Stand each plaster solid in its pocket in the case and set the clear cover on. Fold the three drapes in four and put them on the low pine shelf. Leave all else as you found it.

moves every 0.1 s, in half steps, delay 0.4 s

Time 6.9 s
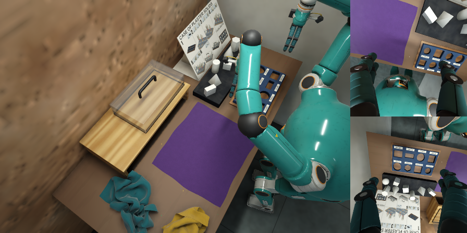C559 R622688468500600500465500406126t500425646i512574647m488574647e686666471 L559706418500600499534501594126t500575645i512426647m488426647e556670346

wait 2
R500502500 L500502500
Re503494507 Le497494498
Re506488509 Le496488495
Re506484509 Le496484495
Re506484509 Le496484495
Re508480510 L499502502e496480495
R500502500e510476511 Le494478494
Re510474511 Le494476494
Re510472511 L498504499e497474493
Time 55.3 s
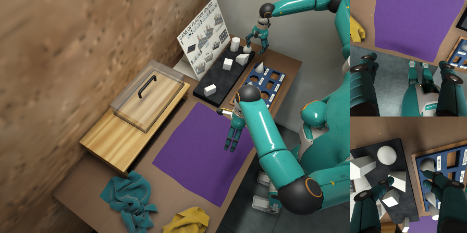C559 R601742513500600497572498430061t500460646i512539646m488539646e671666498 L549706357500600500534500594126t500575645i512426647m488426647e568644284

R452502559503524502500
R464528543504518500500
R479560527
R492566514
R497550505
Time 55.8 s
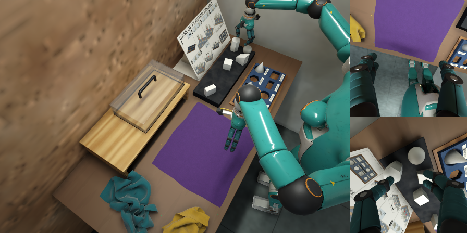C559 R586741530500600498554498416061t500460646i512539646m488539646e650671495 L549706357500600500534500594126t500575645i512426647m488426647e568644284

R499526502
R500510500
R500502500500502500500
hold
hold
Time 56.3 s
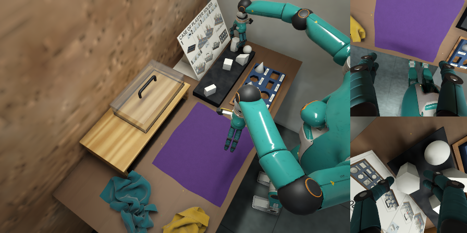C559 R581753537500600500547500412061t500460646i512539646m488539646e638682490 L549706357500600500534500594126t500575645i512426647m488426647e568644284

Rt500503500i500498500m500498500
Rt500505500i500495500m500495500
Rt500505500
Rt500505500i500495500m500495500
Rt500505500i500495500m500495500
Rt500505500i500495500m500495500
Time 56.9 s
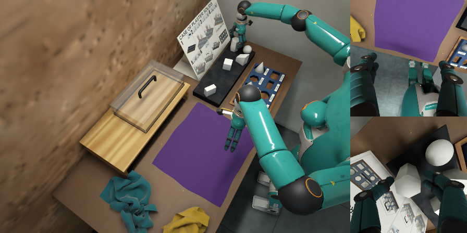C559 R581754537500600500546500411061t500460646i512538646m488538646e637683490 L549706357500600500534500594126t500575645i512426647m488426647e568644284

Rt500505500i500495500m500495500
Rt500505500i500495500m500495500
Rt500500499i500495500m500495500
Rt500502499i500499500m500499500
Rt500508498i500496499m500495499
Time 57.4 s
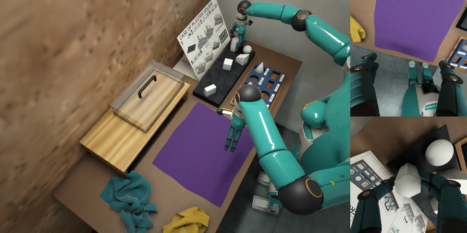C559 R581754537500600500546500411046t500468646i512531646m488531646e637683490 L549706357500600500534500594126t500575645i512426647m488426647e568644284

Rt500515496i500492498m500492498
Rt500517495i500489497m500489497
Rt500516496
Ri500488497m500488497
hold
hold
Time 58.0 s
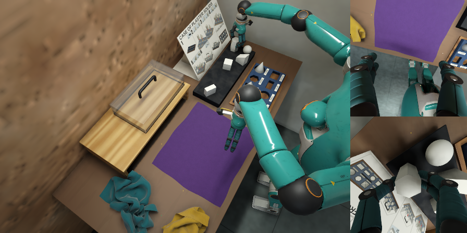C559 R581754537500600500546500411040t500471645i512528646m488528647e637683490 L549706357500600500534500594126t500575645i512426647m488426647e568644284

R500484500
R500464500
R500442500
R501430498
R503426495
R506430487
R514450466
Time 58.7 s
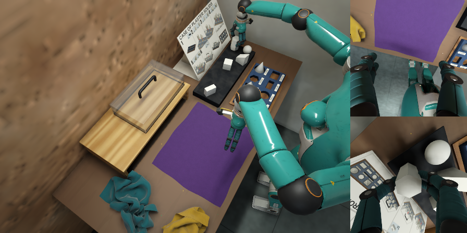C559 R581751537500600500546500411039t500472645i512528646m488528647e638681490 L549706357500600500534500594126t500575645i512426647m488426647e568644284

R523472444
R529490433
R530498429
R530504429
R529502431e549476504
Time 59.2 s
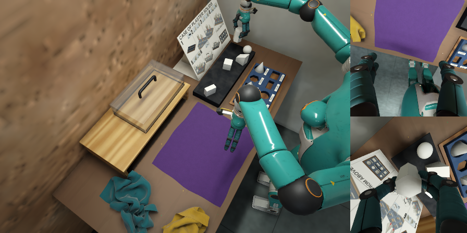C559 R582733533500600500546500411039t500472645i512528646m488528647e645670493 L549706357500600500534500594126t500575645i512426647m488426647e568644284

R529502431e543480503
R530502429
R530504429
R528502432
R529504431
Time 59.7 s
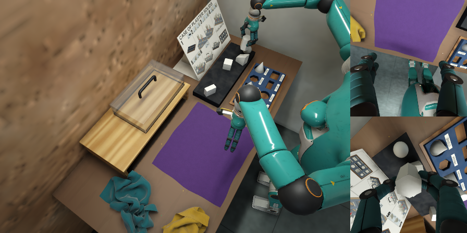C559 R589733516500600501546501411039t500472645i512528646m488528647e662663496 L549706357500600500534500594126t500575645i512426647m488426647e568644284

R529502431497500501500
R529506431
R528514435
R522534450
R513554468
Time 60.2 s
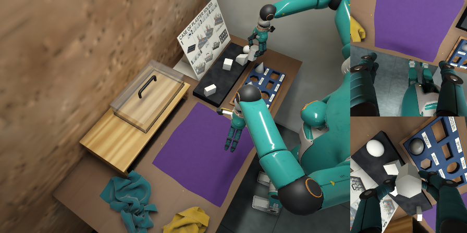C559 R598734495500600501546501411039t500472645i512528646m488528647e671661497 L549706357500600500534500594126t500575645i512426647m488426647e568644284

R505570484
R501570494
R501558498e485512502
R502540501
R500518500
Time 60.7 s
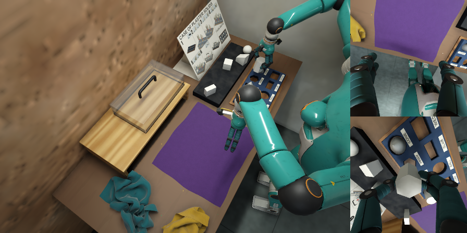C559 R604741480499600500546501411039t500472645i512528646m488528647e673662497 L549706357500600500534500594126t500575645i512426647m488426647e568644284

hold
hold
hold
R500500500
R499502502
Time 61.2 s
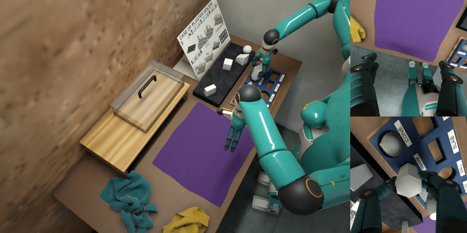C559 R604755480500600500546500411039t500472645i512528646m488528647e669666498 L549706357500600500534500594126t500575645i512426647m488426647e568644284

R499506502498500499500
R497508501
R498508499
R500508500
R500510500
R500510500
R501508498
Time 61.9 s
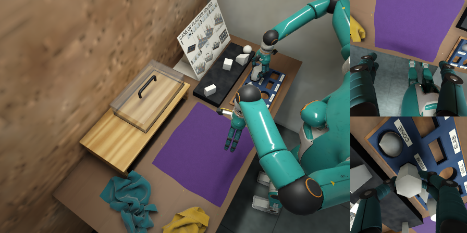C559 R604756480500600499546500411039t500472645i512528646m488528647e669666498 L549706357500600500534500594126t500575645i512426647m488426647e568644284

R500508500
R500508500
R500508500
R500508500
R500510500
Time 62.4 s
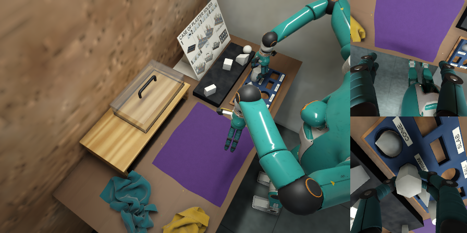C559 R604759480500600499546499411039t500472645i512528646m488528647e668667498 L549706357500600500534500594126t500575645i512426647m488426647e568644284

R500510500
R500506500
R500500500
hold
R500500500
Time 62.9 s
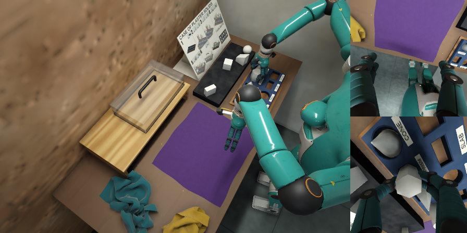C559 R604762480500600500546500411039t500472645i512528646m488528647e667668498 L549706357500600500534500594126t500575645i512426647m488426647e568644284

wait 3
Rt500512497i500490497m500490497
Rt500504499i500496499m500496499
Rt500499500i500501500m500501500
Rt500498500i500502500m500502500
Rt500497500i500503500m500503500
Rt500496500i500504500m500504500
Rt500492500i500508500m500508500
hold
hold
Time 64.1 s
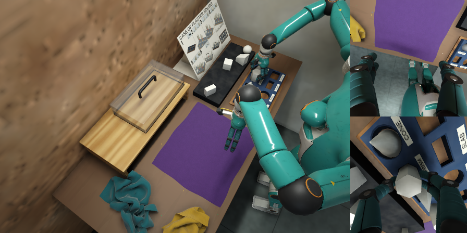C559 R604762480500600500546500411043t500470645i512529646m488530647e667669498 L549706357500600500534500594126t500575645i512426647m488426647e568644284

hold
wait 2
R500482500
R500462500
R495442504
R489434507500498500500
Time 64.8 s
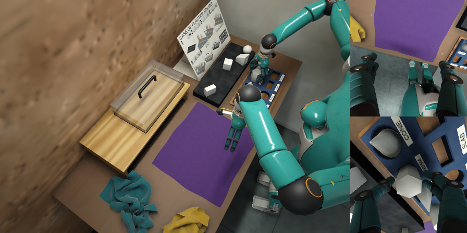C559 R604762480500600500546500411059t500462645i512537646m488538647e667669498 L549706357500600500534500594126t500575645i512426647m488426647e568644284

R475450513500486500500
R461474521501474498500
R451488526501468498500
R445494527500468500500
R443496528500468500500
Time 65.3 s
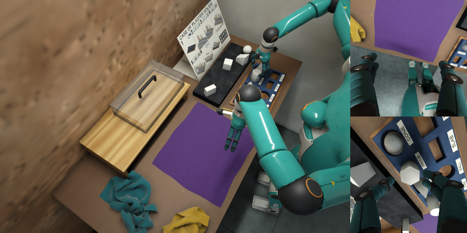C559 R602750480499600499547500412059t500461645i512537646m488538647e670665498 L549706357500600500534500594126t500575645i512426647m488426647e568644284

R444498529502468501500
R444498529502468501500e452506489
R444496529502468501500
R442496530502468501500
R444498529502468501500
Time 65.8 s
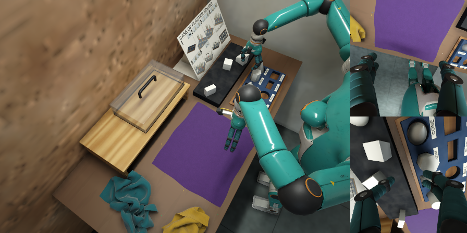C559 R589746487501600499570499428059t500461645i512537646m488538647e660667497 L549706357500600500534500594126t500575645i512426647m488426647e568644284

R448502527502468501500
R455510524502470501500
R466534517502480501500
R479556511502490501500
R490558505
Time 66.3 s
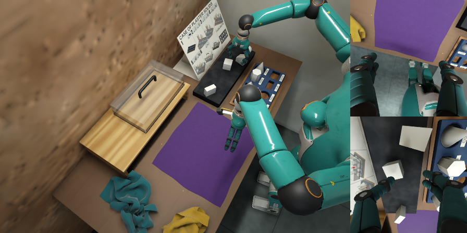C559 R574745496501600499588499453059t500461645i512537646m488538647e646670493 L549706357500600500534500594126t500575645i512426647m488426647e568644284

R496544502
R502524501
hold
R500500500
hold
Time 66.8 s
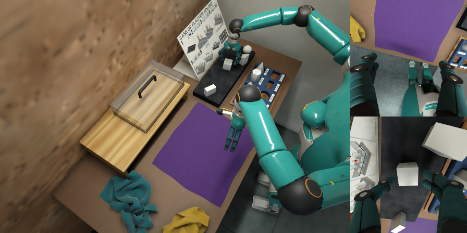C559 R566755500501600500595499468059t500461645i512537646m488538647e637678490 L549706357500600500534500594126t500575645i512426647m488426647e568644284

Rt500504500i500496500m500496500
Rt500505500i500495500m500495500
Rt500505500m500495500
Rt500505500i500495500m500495500
Rt500505500i500495500m500495500
Rt500505500i500495500m500495500
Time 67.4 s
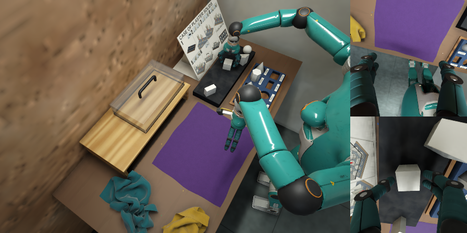C559 R566758500500600500595500468058t500462645i512537646m488537647e636679489 L549706357500600500534500594126t500575645i512426647m488426647e568644284

Rt500501500i500495500m500495500
Rt500501500i500499500m500499500
Rt500507498i500496499m500496499
Rt500514497i500492498m500492498
Rt500517495i500489497m500489497
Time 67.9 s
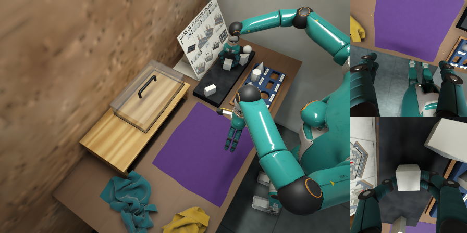C559 R566758500500600500595500468043t500469646i512530647m488530647e636679489 L549706357500600500534500594126t500575645i512426647m488426647e568644284

Rm500489497
Ri500488497m500487497
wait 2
R500484500
R500464500
R500444500
R502432497
R508434484500502500500
R518446467500504500500
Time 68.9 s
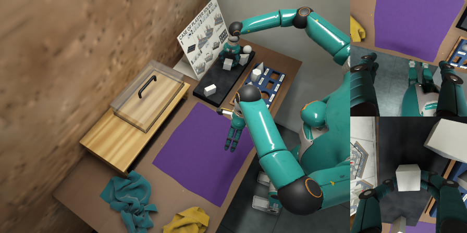C559 R566757500501600500595499468041t500471645i512529646m488529647e637679490 L549706357500600500534500594126t500575645i512426647m488426647e568644284

R528468451498506499500e528468508
R532488440498506499500
R535498435500506500500
R536500433500506500500
R536500433498506499500
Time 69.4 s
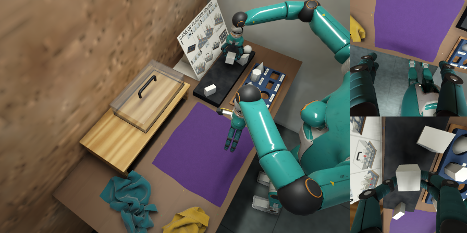C559 R568741496500600500594500466041t500471645i512529646m488529647e641670491 L549706357500600500534500594126t500575645i512426647m488426647e568644284

R535500435498506499500
R535500435498506499500
R535500435498508499500
R535500435498508499500
R535500435498506499500
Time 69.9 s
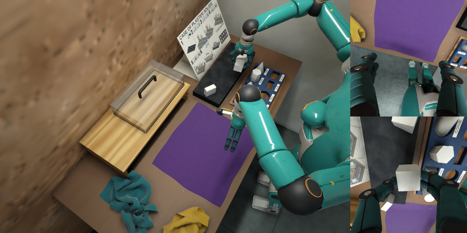C559 R577740478500600500592500461041t500471645i512529646m488529647e648665493 L549706357500600500534500594126t500575645i512426647m488426647e568644284

R535500435498506499500
R536500433498506499500e496488495
R535500435500506500500
R535502435500506500500
R537504436498506499500
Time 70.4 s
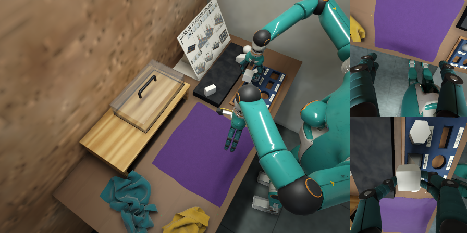C559 R587740460500600500589500455041t500471645i512529646m488529647e651664494 L549706357500600500534500594126t500575645i512426647m488426647e568644284

R534504437498506499500
R529522445498506499500
R525542456498504499500
R516558474498502499500e470526491
R505566491
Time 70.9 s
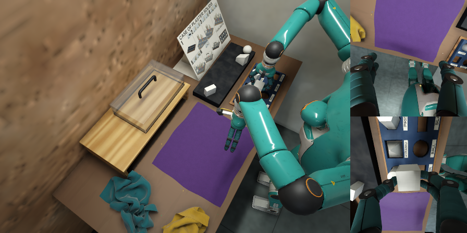C559 R597741442500600500586500449041t500471645i512529646m488529647e648662492 L549706357500600500534500594126t500575645i512426647m488426647e568644284

R500556500
R500538500
R500520500
hold
hold
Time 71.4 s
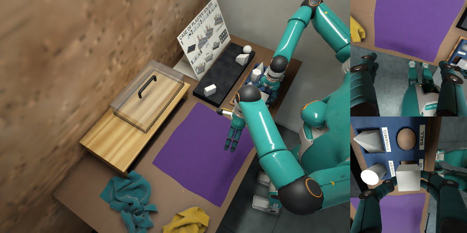C559 R602753432500600500584500446041t500471645i512529646m488529647e640668490 L549706357500600500534500594126t500575645i512426647m488426647e568644284

hold
R500502500
R498506499
R498510499500498500500
R500510500
R500510500
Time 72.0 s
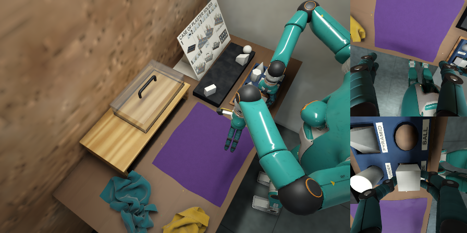C559 R602759433500600500585500447041t500471645i512529646m488529647e639671490 L549706357500600500534500594126t500575645i512426647m488426647e568644284

R500510500
R500512500
R500510500
R500510500
R500510500
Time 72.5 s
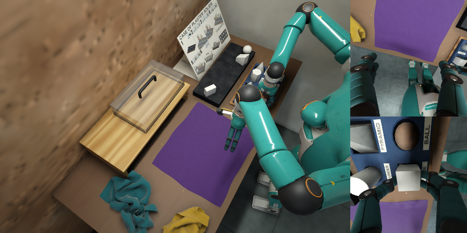C559 R601762432500600500585500447041t500471645i512529646m488529647e638673490 L549706357500600500534500594126t500575645i512426647m488426647e568644284

R501510498
R501510498
R500508500
hold
R500500500
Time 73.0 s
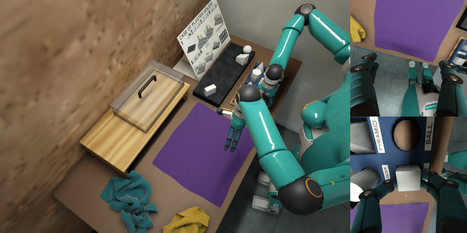C559 R601765433500600500585500447041t500471645i512529646m488529647e637675490 L549706357500600500534500594126t500575645i512426647m488426647e568644284

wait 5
Rt500511498i500490498m500490498
Rt500504499i500497499m500497499
Rt500499500i500501500m500501500
Rt500498500i500502500m500502500
Rt500497500i500503500m500503500
Rt500496500i500504500m500504500
Rt500491500i500509500m500509500
Ri500507500m500507500
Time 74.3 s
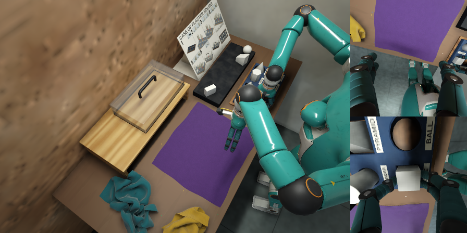C559 R601766432500600500585500447044t500470645i512530646m488530647e637676489 L549706357500600500534500594126t500575645i512426647m488426647e568644284

hold
hold
hold
hold
R499482502
R499462502
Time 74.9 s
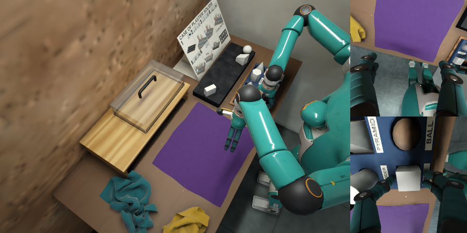C559 R601766432500600500585500447062t500460645i512539646m488539647e637676489 L549706357500600500534500594126t500575645i512426647m488426647e568644284

R500440500
R501426503501500498500
R499426516
R500438535
R498462557
R496486575500502500500
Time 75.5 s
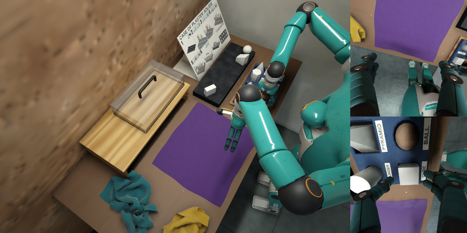C559 R601758433500600500585500447062t500460645i512539646m488539647e639672490 L549706357500600500534500594126t500575645i512426647m488426647e568644284

R496496582502502501500e556490516
R495498584e551492513
R495498584e548498511
R495498584500502500500e544498508
R495496584
